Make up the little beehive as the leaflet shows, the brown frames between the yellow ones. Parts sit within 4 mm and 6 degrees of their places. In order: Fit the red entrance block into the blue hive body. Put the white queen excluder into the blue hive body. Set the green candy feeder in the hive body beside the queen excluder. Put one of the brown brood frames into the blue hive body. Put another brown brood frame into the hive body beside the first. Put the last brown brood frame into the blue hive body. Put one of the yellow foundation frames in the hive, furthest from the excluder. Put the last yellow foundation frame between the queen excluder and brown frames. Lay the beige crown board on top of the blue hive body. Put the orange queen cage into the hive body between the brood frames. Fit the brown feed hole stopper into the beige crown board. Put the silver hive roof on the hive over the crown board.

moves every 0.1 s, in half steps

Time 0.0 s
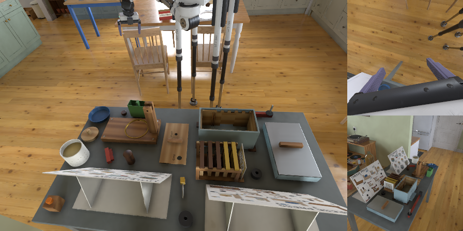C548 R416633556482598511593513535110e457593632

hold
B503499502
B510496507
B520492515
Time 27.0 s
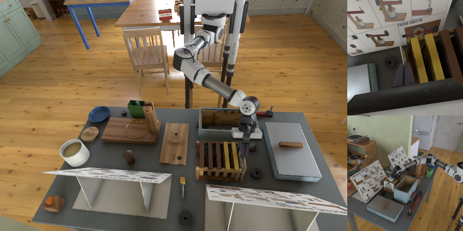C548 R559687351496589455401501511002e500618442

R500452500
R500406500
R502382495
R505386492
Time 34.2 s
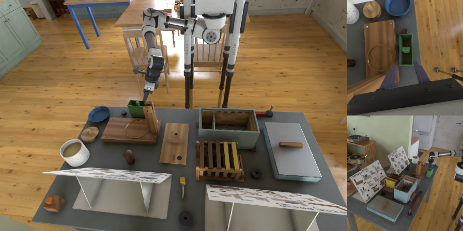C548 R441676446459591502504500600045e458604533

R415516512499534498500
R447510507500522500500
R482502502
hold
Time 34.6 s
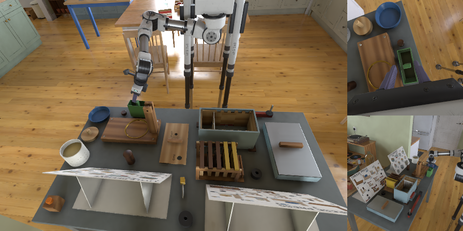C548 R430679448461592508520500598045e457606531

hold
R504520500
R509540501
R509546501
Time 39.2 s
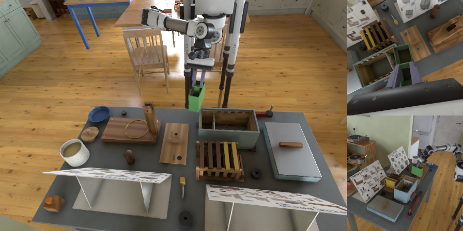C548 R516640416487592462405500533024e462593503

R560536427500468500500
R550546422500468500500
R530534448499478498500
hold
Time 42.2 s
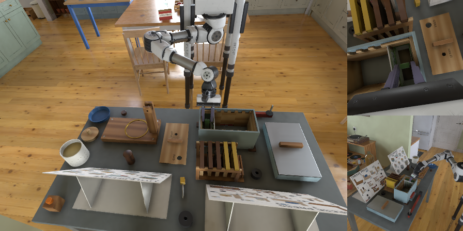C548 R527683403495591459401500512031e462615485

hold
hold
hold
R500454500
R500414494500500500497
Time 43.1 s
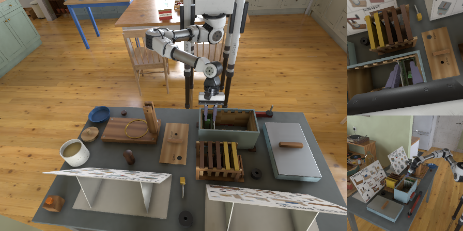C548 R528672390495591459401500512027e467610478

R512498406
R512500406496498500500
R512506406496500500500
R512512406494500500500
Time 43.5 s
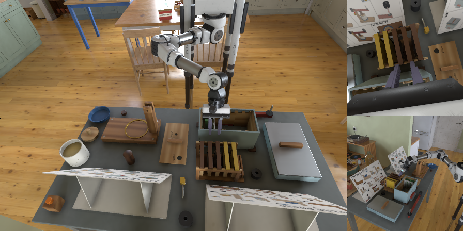C548 R530672371495590457401500511027e475612465

R513518408494498502497
R511522415496498501497
R508518446
R501508478498500501497
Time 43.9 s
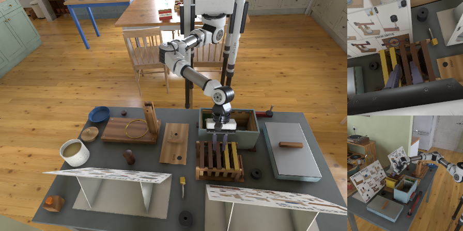C548 R532676355495590456401500510025e484616455

hold
hold
hold
hold
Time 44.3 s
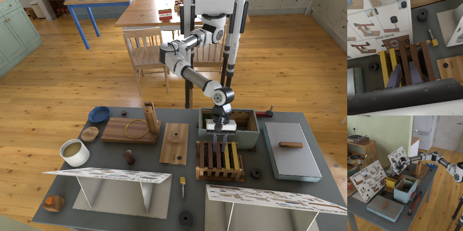C548 R532676354495589455401499510024e484616455

R502524499
R502548499
R502554499499500498500
R499542498
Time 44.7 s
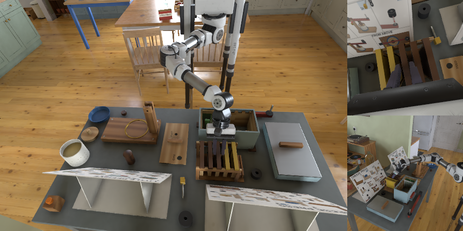C548 R532683354495589455401500510024e484620454

R500522500
hold
hold
R500500500500500500476
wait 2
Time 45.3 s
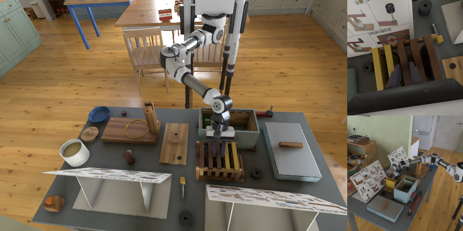C548 R532686354496589455401500510024e484622454

hold
hold
hold
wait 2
R500456500
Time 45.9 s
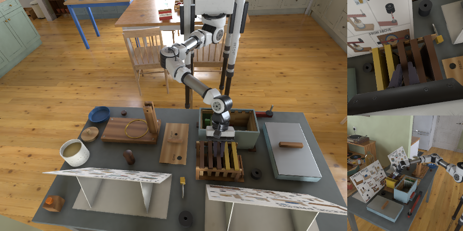C548 R532686354496589455401500510016e484622454

R500410500
R500386500
R501388502
R500390500
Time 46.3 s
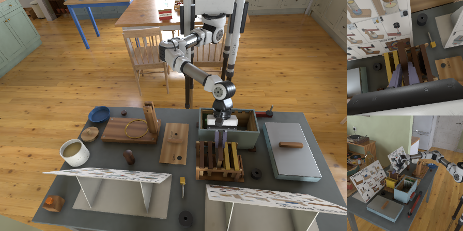C548 R532666354496589455401500510016e484612455

R505396507
R527422533
R551452562
R563472579
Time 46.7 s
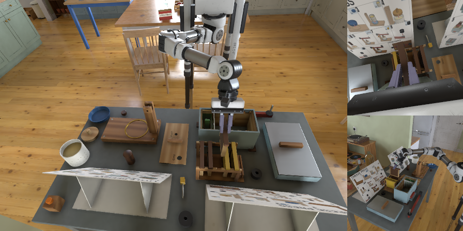C548 R538649360496589454401500510016e484602458

R565482585500502500500
R565490585
R567498584
R567506584e504488500
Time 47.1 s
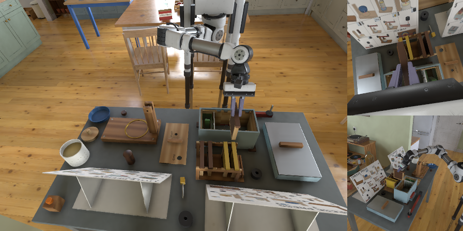C548 R551646378495589454401500511016e484597460

R567512584e511492494
R565520585502502499500
R563524577
R540518549
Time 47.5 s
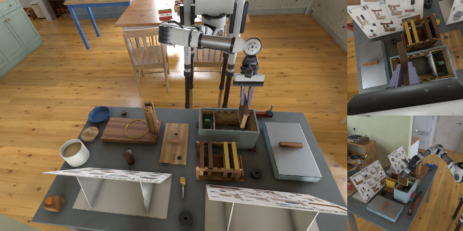C548 R565649395495589454401500512016e486595459

hold
hold
hold
R500520500
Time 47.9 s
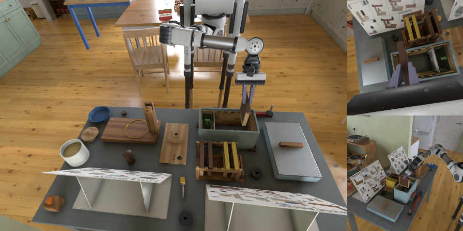C548 R567651397495589455401500512016e487595458

R500544500
R499572498503500501500
R500588500506500500500
R501596502
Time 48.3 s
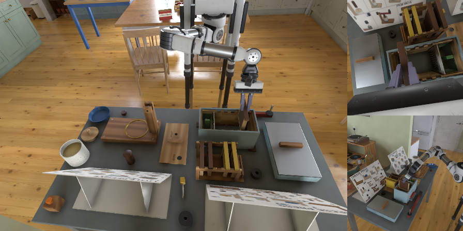C548 R567664397495590457401500512016e487601456

R499590503504500499500
R501564502504500499500
R500534500
R499514498
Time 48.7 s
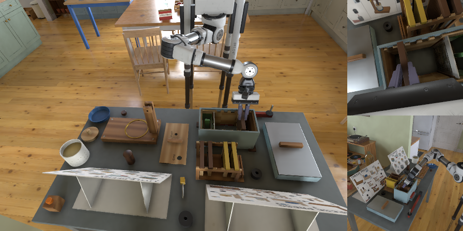C548 R567678397495591459401500512016e487608453

R499508496
R499508498498500501500
R500510500496500501500
R500514500494500500500
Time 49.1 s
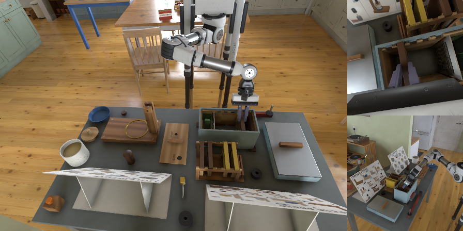C548 R567680397495590458401500512016e487609453

R501516502494500500500
R500516500
R500512500
R500506500
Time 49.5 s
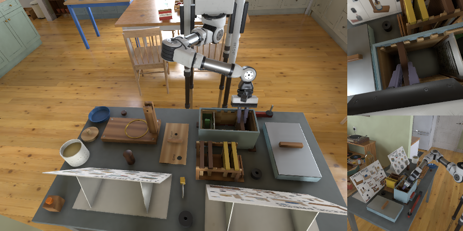C548 R567683397495589455401500512016e487611453

hold
hold
R500502500500500500510
R500500500500500500506
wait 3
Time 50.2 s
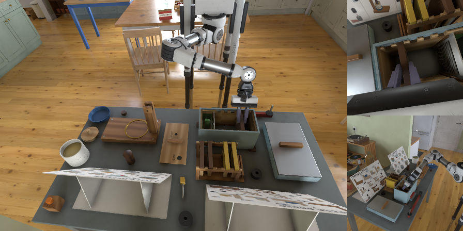C548 R567683397495589455401500512022e487611453

hold
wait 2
R500454500
R494416496
R467430468
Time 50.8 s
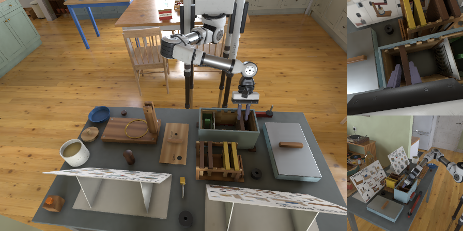C548 R566674396495589455401500512022e486606454

R438474436500500500503
R418498417
R416502418500498500500
R417500420
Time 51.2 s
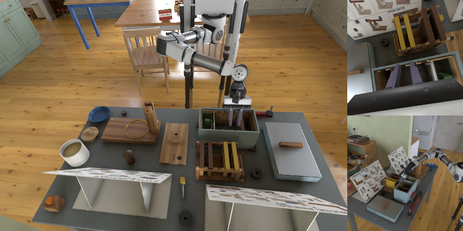C548 R551671382495589455401500512025e481607459

R419502419
R418506417
R419512419
R419520419500498500500
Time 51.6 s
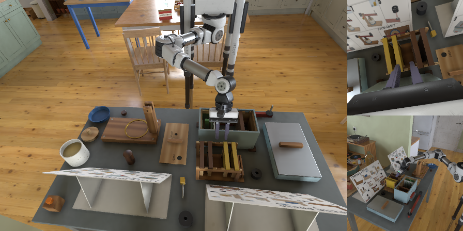C548 R534673365495589455401500511025e479611460

R425524425
R453518453
R483506483
hold
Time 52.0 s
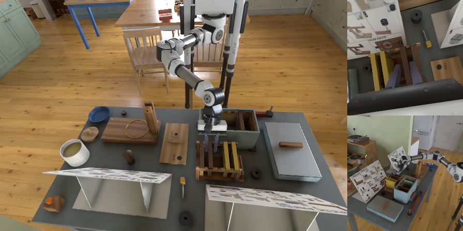C548 R523676355496589455401500510025e480615458

hold
hold
hold
R501524504
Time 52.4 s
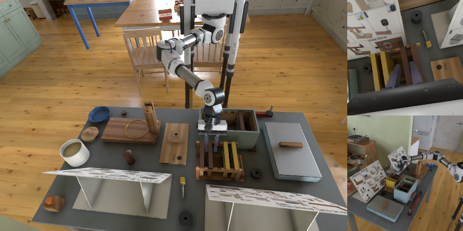C548 R524676355496589455401500510025e480615458

R501546504
R501552502
R500540500498500501500
R501522502
